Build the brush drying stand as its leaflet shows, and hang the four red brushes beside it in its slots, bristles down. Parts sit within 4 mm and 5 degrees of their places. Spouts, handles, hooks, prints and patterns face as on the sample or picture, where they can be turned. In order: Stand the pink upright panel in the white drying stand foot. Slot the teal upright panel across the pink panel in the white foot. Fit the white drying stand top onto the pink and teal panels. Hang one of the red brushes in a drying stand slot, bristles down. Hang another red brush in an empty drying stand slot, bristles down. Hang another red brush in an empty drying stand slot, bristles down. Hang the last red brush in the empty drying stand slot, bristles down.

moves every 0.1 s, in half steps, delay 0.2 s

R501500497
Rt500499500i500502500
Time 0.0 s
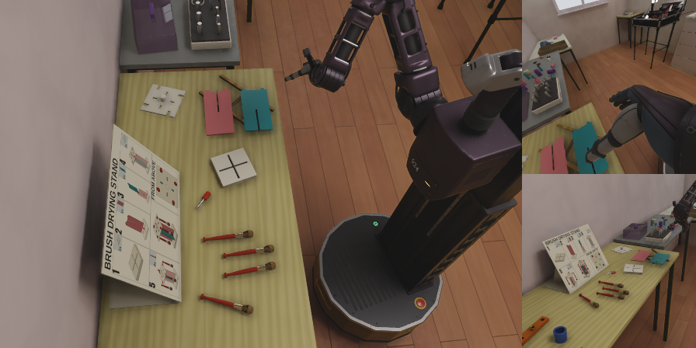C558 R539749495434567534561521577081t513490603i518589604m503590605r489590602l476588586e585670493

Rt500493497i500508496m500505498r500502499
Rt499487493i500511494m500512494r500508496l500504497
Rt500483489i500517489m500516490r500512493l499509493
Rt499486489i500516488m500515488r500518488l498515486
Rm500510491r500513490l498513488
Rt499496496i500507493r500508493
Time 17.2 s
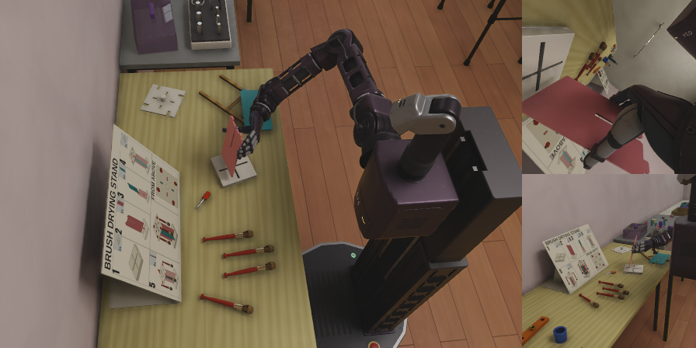C558 R493778449412511454546498411081t513485601i518591604m504591604r489591601l477585587e571731502

R503498501508496487500
R503500501509496484500
R502502499508496485500
R502508499505498490500t498509503i500498501m499499500r501498501
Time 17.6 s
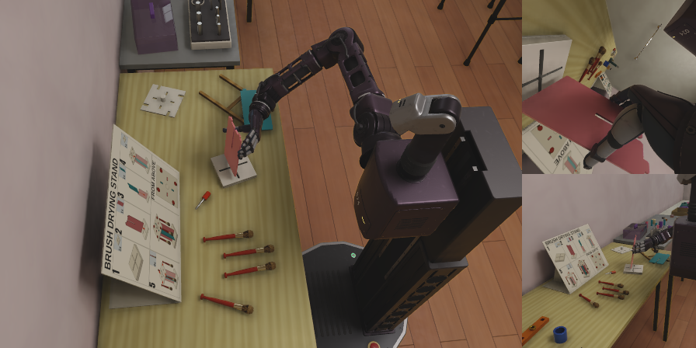C558 R493779449414521453548498412081t513485601i518591604m504591604r489591601l477585587e571729502

R501512497
R501510497501500497500
Rr500496501
hold
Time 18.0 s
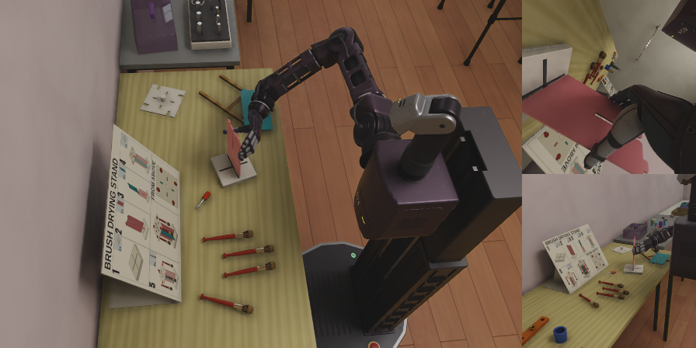C558 R494781449416526452549498413081t513485602i518592603m503592604r490592602l477585587e571730502

hold
R499500498501500502500
R500504500499502503500
R502508499499502503500
R501508497
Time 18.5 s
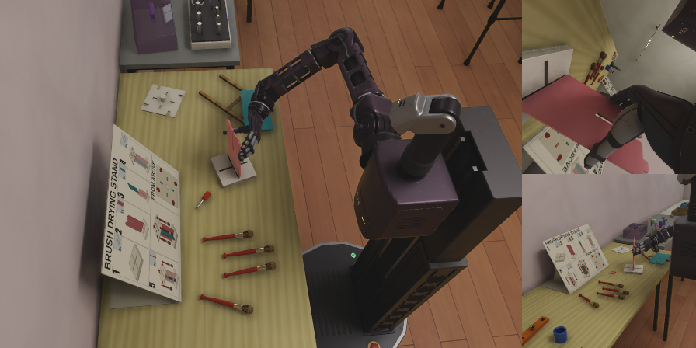C558 R494781449416526452549498413081t513485602i518592603m503592604r489591602l477585587e571730502

R501508497
R501510497
R499514498t502508502
R499514498
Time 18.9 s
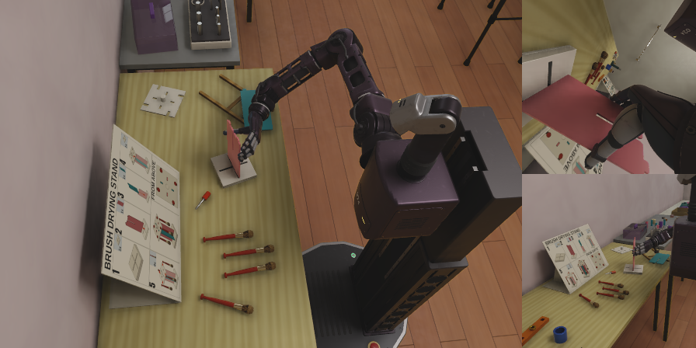C558 R494783449415524453548498412081t511485602i517592603m502592604r489592601l477585587e571731502

R499500498500500500500t505508503
hold
hold
hold
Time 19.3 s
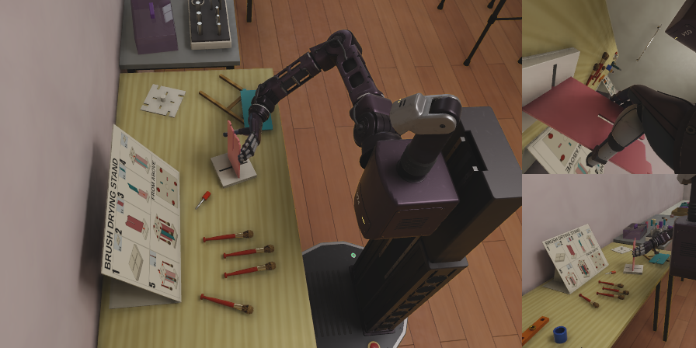C558 R494784449415524453548498413081t512486602i518592603m503592604r489591601l477585587e571732502

hold
R501498497
Rt501508502i499496501
R501500497t500512503i499495502m500497501
R501502497i499494502m500496501
R501506497r500496501
R499508498t501511503i499494502
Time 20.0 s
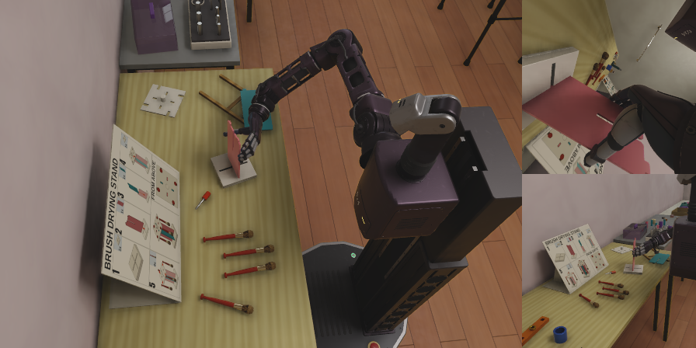C558 R494784449415524453548499412081t513487602i518592603m503592604r490591602l477585587e571731502

R499512498
R499514498t503511503
R499514498
R499512498
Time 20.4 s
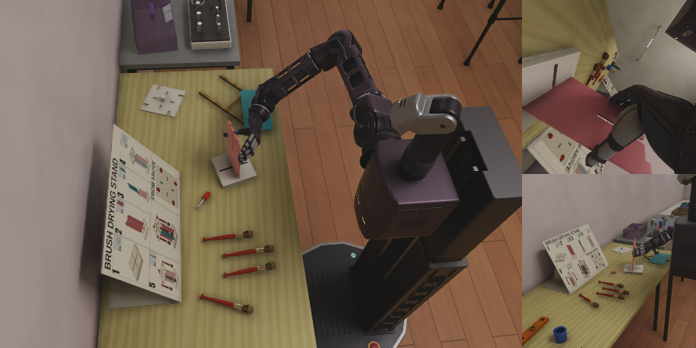C558 R494784449415524453548498413081t511487602i517591603m502591604r489591602l477585587e570732502

Rt506511503
hold
hold
R499510498t506512504
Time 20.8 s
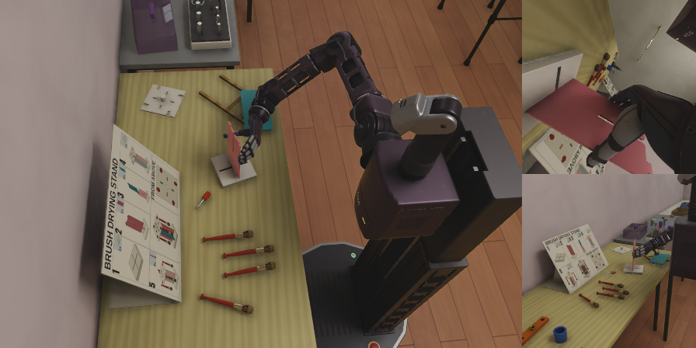C558 R494786449415524453548498412081t510487602i517591603m502592604r488591601l477585587e570733501

R499512498t506513504i500493503m501495501r501495502
R499512498
Rt507515504m501496501
Ri501494502r501494502
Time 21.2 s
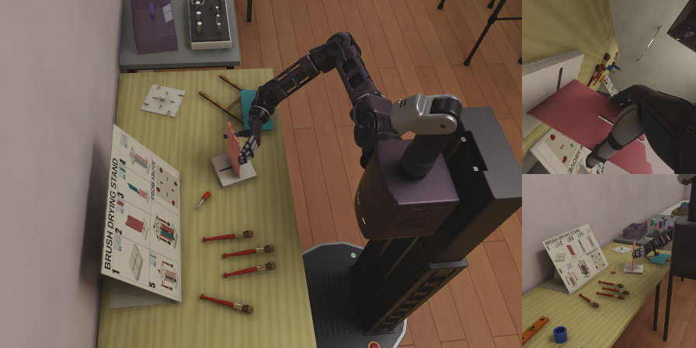C558 R494786449415524453548498412081t510486602i516590604m502591604r488591602l477585587e570734501

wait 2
R497500499
R497492499t505511503i501496501m501497500r501496501
Rt501504501i500499500m500499500r500499500
Rt498499499i499502499m499501499r499501499l500501500
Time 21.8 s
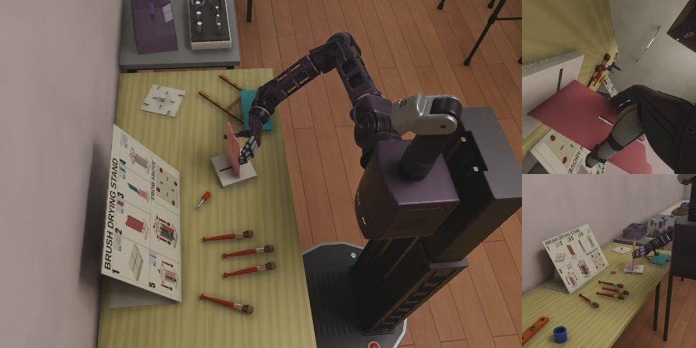C558 R494786449415524453549498413081t512487602i516590604m502591604r488591602l477585587e570733501

Rt497497498i499505498m499504498r499504498l500503498
Rt498494497i499508496m499505497r499505497l500505496
Rt501492495i500511493m500507496r501508495l500511492
Rt498495497i501509494m501505497l499510492
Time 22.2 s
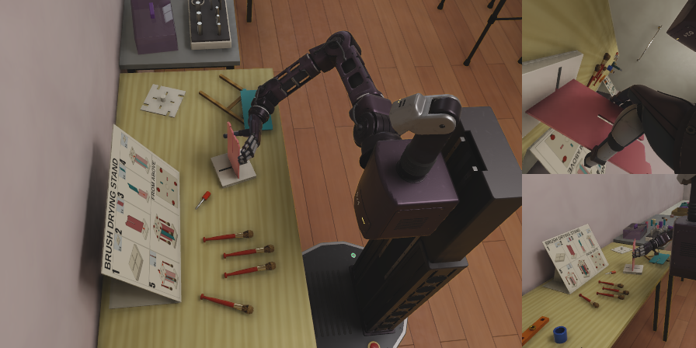C558 R494786449415524453548498412081t512484601i516592603m502594603r488593601l477586587e570733501

Rt501498499i502507496
Ri502501498r501501499
Rt502501500i501500499
Ri500500499
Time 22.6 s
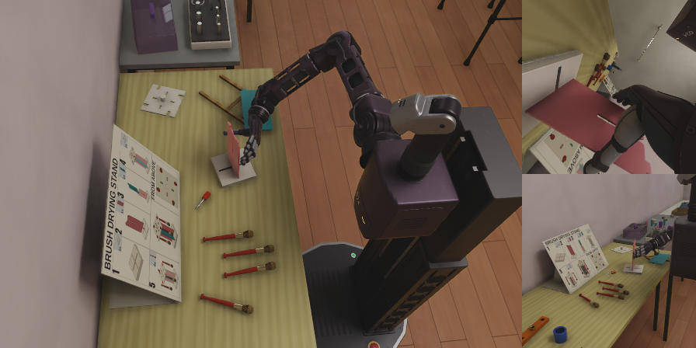C558 R494786449415524453548498412081t511479598i517599599m503599600r489600596l477594581e570733501

Ri500502498
Ri500503497
Ri501503497
Ri501503497l499503498
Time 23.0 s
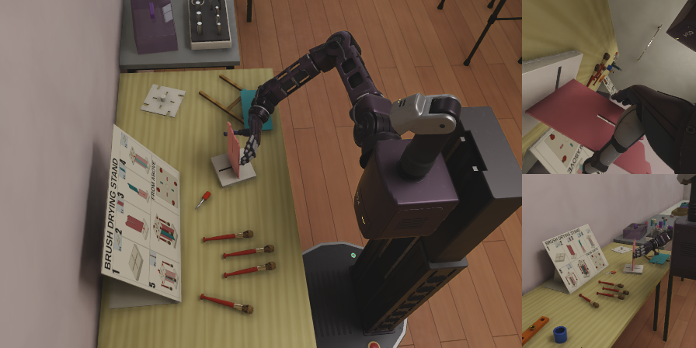C558 R494786449415524453548498412081t513480598i517596601m503600600r489600596l477594581e570733501

Ri500503497
Ri500503497
Ri500503497
Ri500503497
Ri500503497
Ri500503497
Ri500503497
Ri501503497
Ri501503497
Ri500503497
Ri500503497
Ri500503497
Ri500503497
Ri500503497
Ri500503497
Ri501503497
Ri501503497
Ri500503497
Ri500503497
Ri500503497
Ri500503497
Ri500503497
Ri500503497
Ri500503497
Ri501503497
Ri501503497
Ri500503497
Ri500503497
Ri500503497
Ri500503497
Ri500503497
Ri500503497
Ri500503497
Ri501503497
Ri501503497
Ri501503497
Ri500503497
Ri500503497
Ri500503497
Ri500503497
R502498499i500503497
R509496503i500503497
R517492507i500503497
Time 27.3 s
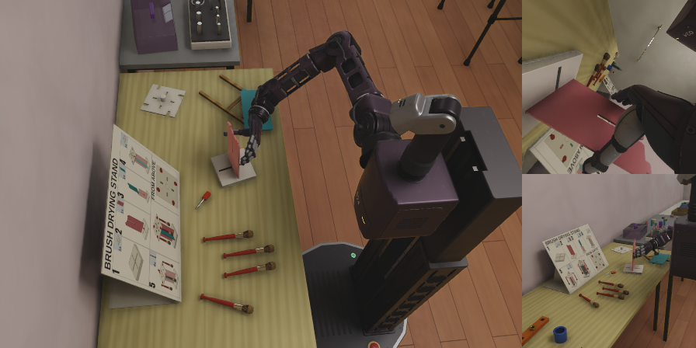C558 R494786449415524453548498412081t513480598i517596601m503600600r489600596l476597579e570733501

R528482516i500503497
R536472520499502498500t500502501i500499499m501497502r500497502l500497502
R533468523497510491500t501502502
R522470522492518484500t502502502r500497502l500498502
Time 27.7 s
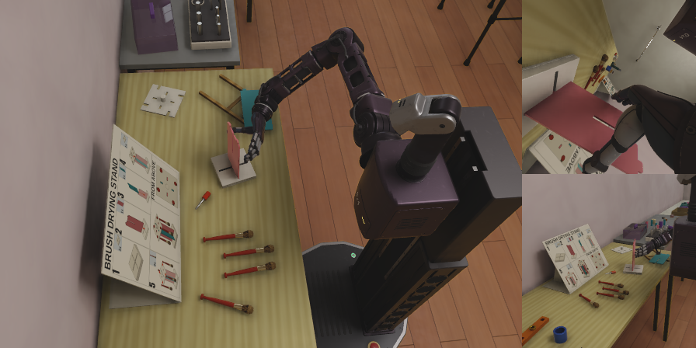C558 R498783452415524453548498412081t513480598i517596601m503599600r489600596l476597579e573726502

R513476525487524479500i501501499
R508482529485526475500t499501500i501501499
R506488532485526475500t498501500i500501499
R505492534485526475500i500501499
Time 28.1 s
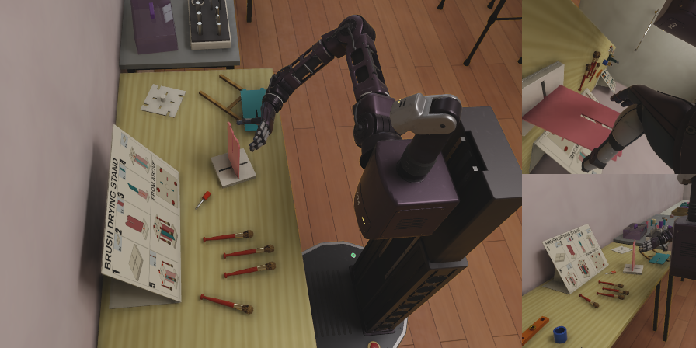C558 R503778457413532463535487407081t515482600i517592603m504597601r490597598l476595581e578716501

R505496534484526476500i500505497
R506500536485526475500i500501499
R506502536485526475500i500506497
R504502539485526475500i500501499
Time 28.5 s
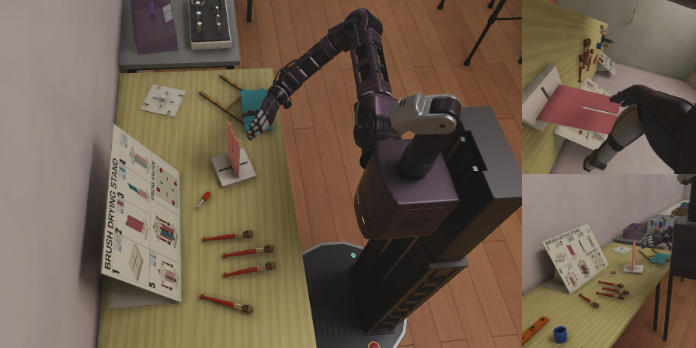C558 R504777465414543474516473405081t513483600i517590604m504597601r490597598l476594581e580712501

R504504539485526475500i500506497
R504506539485526475500i500501499
R504506537487526473500i500506497
R502508537487526473500i500501499
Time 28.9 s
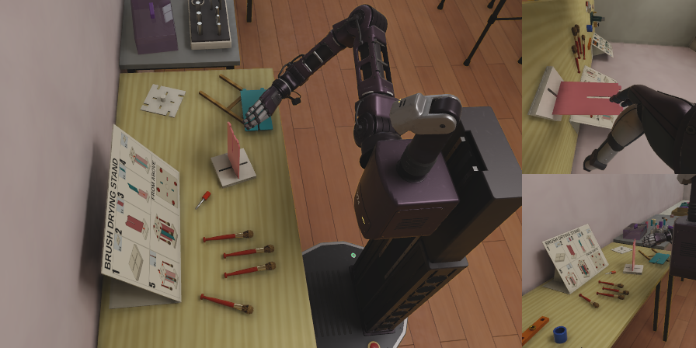C558 R505778474420558485488461409081t512483600i517591604m504597601r490597598l476594581e582707500

R502508537487524475500i501506497
R504510537487526475500i500501499
R503512535487526475500i501506497
R503512535487526475500i500501499
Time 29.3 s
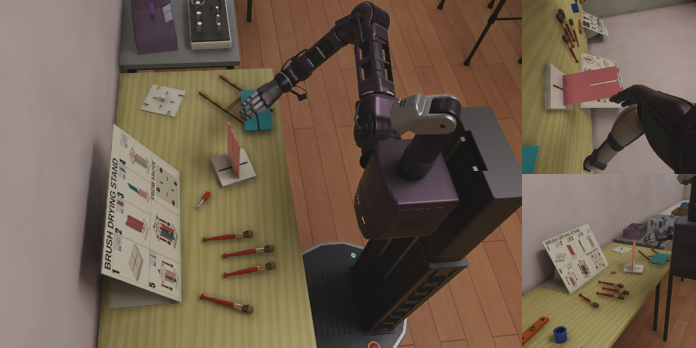C558 R506780482429570492467457416081t512483600i517590604m504597601r490597598l476594581e582705499

R501512534489526474500i500506497
R503514533489526474500i500501499
R502516531489526472500i500506497
R502516531489526472500i500501499
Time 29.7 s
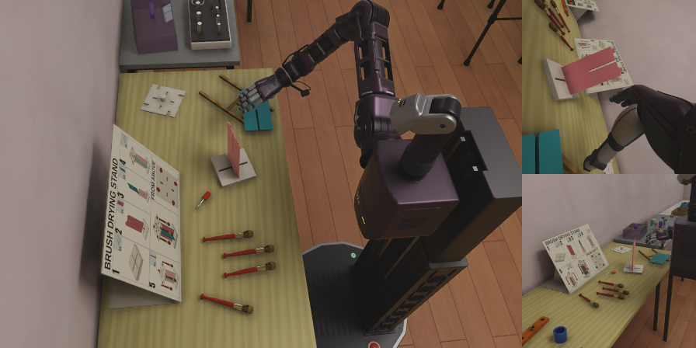C558 R507783491444583498441459430081t512483600i517591603m504597601r490597598l476594581e580702498

R501516529489526474500i500506497
R503516528489526474500i500501499
R503518527489526474500i501505497
R504520524489528474500i500501499
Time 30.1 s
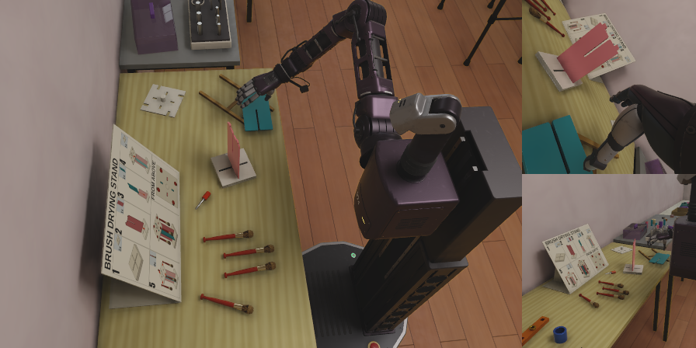C558 R508787498461592499422467447081t512483600i517591603m504597601r490597598l476594581e577700497

R503522520489528474500i500506497
R502522518489526474500i500501499
R503526516489526474500i501506497
R504526511490526476500i500501499
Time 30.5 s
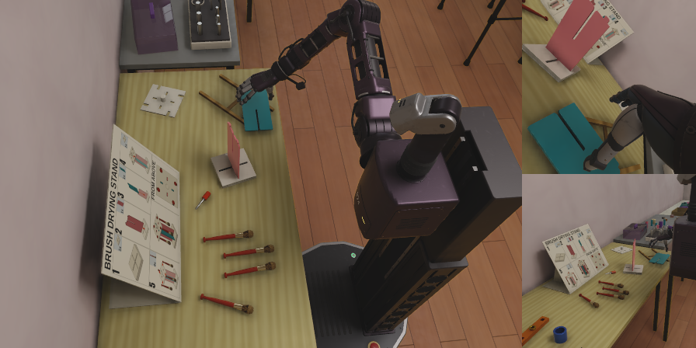C558 R510792503479598497408479466081t512483600i517591604m504597601r490597598l476594581e571700496

R504524505489524478500i500506497
R504520501492518484500i500501499
R504512499495510491500i500506497
R502504499499504496500i500501499
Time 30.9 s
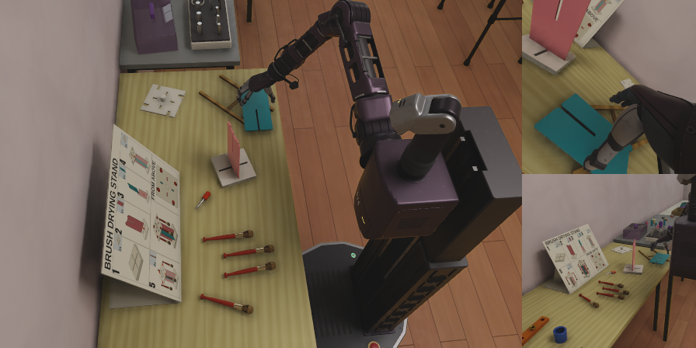C558 R511798505495599491401494484081t512483600i517591604m504597601r490597599l476594581e565700495

Ri501506497
R499498498i500501499
Rt500498499i501511494m500503498r500503498l500503498
R499506498t499497498
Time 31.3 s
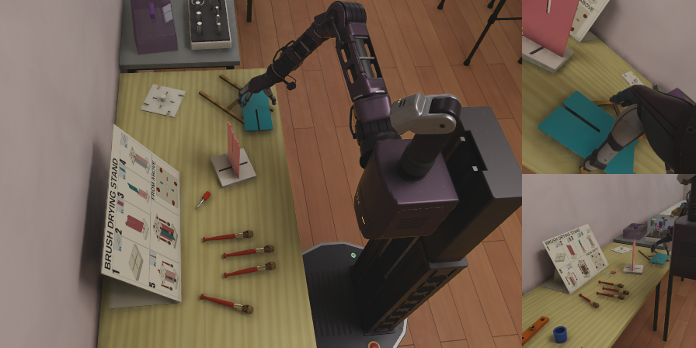C558 R511799505498599490401496487081t512483600i517591604m504597601r490597599l476594581e565701495

R499514498
R499526498t500498499
R499532496
R499528496
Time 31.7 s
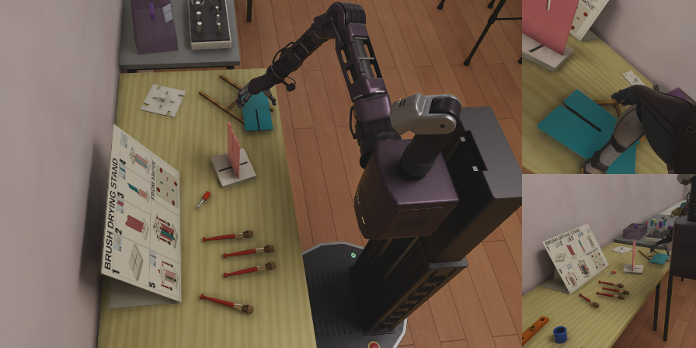C558 R511802506498599490401496487081t512480598i518598600m504599600r489600597l476596580e565703496

R499518498
R501510497
hold
hold
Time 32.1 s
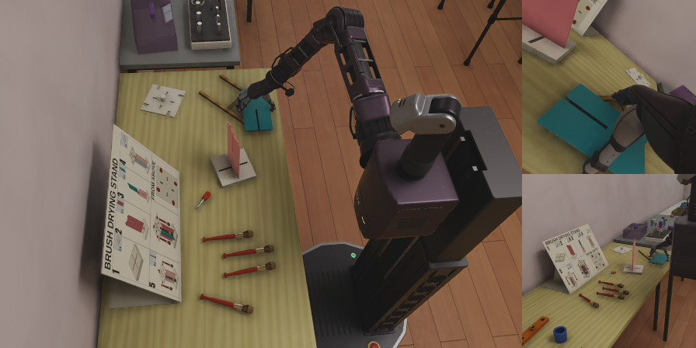C558 R511806505497599490401496487081t512479598i518598600m504600600r489600597l476596580e565707497

hold
R499502498500504500500
R499506498500508500500
R501512497502512499500
R501516497502512499500
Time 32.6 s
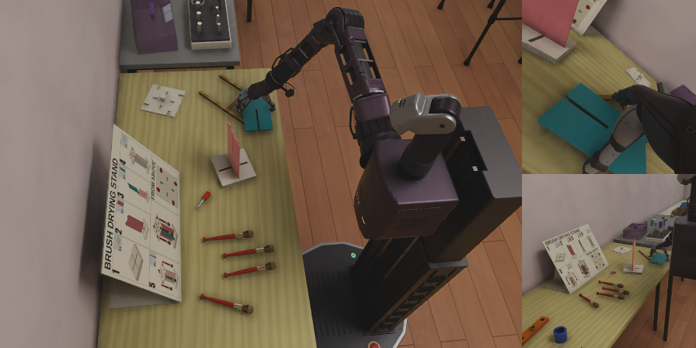C558 R511807505497599490401496489081t512479598i518598600m504600600r489600597l476596580e566709498

R501518497500506500500
R501516497500498500500t500503502i500497501m500496503r500496502l500497502
R499510498500492500500t500503501i500495501m500499500
R499504498500488500500t500504501i500496501m500499500r500497502
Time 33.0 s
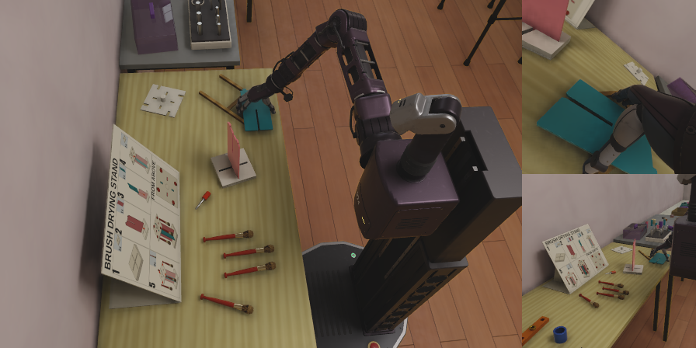C558 R511810505497599490400496495081t512480598i518598600m504599600r489600597l476596580e568712499

Rt500502500i500497501m500499500r500495503l499498501
Rt499500500i500496502m499500500r500497502
Rt500502501i500495502r500493503l499497502
Rt500502501
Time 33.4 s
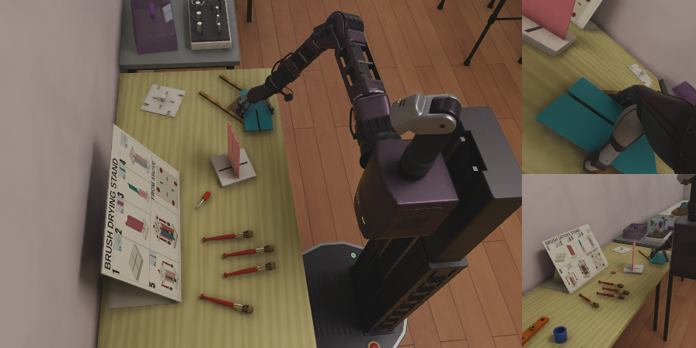C558 R510811505497599490401496489081t513482599i517592603m504597601r490594600l477589585e566713499

hold
hold
hold
hold
